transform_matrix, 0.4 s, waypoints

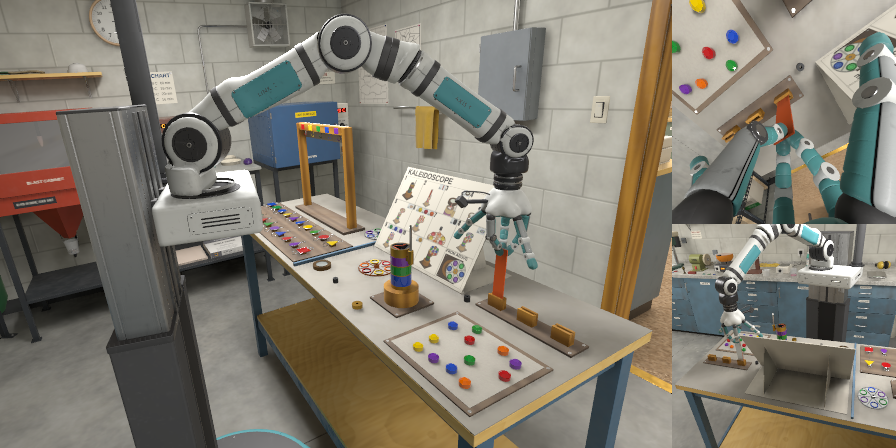R 707 -151 154, -1 0 -100, 97 22 -1, 2, tips 0 -7 146, 108 -35 133, 6 7 148, -7 8 148, -106 -35 135. Base. Camera 121 -896 535, 23 92 -32, 96 -26 -6
matrix: -0.224 0.975 -0.005 0.707 0.975 0.224 0.000 -0.151 0.001 -0.005 -1.000 0.154; gripper: 0.002; thumb: 0.000 -0.007 0.146; index: 0.108 -0.035 0.133; middle: 0.006 0.007 0.148; ring: -0.007 0.008 0.148; little: -0.106 -0.035 0.135
base: 0.000 0.000 0.000

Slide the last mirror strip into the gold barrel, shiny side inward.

matrix: -0.431 0.902 -0.005 0.703 0.902 0.431 -0.002 -0.145 0.001 -0.005 -1.000 0.217; gripper: 0.000; thumb: 0.000 -0.001 0.143; index: 0.100 -0.032 0.139; middle: 0.000 0.000 0.143; ring: -0.002 0.002 0.144; little: -0.101 -0.033 0.139
